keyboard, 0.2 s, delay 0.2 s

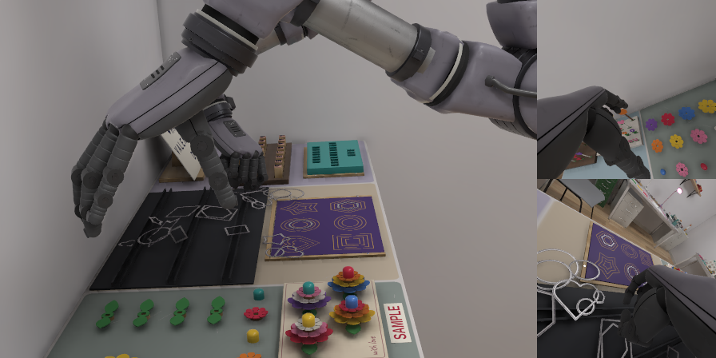R -85 455 1396, -16 99 -6, 80 9 -59, 1, tips 16 35 108, 22 58 109, 5 43 74, -11 39 66, -27 37 59. L -109 217 641, 0 100 0, 97 0 22, 96, tips 15 12 123, 26 -105 124, 5 -106 125, -16 -106 122, -40 -102 103. Base. Camera 500, -2 30 95, 100 7 0

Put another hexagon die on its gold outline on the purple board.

R> a24 f4 e2 j1 x1 thumb 0 2 1 index 0 -1 0 ring 0 -1 0
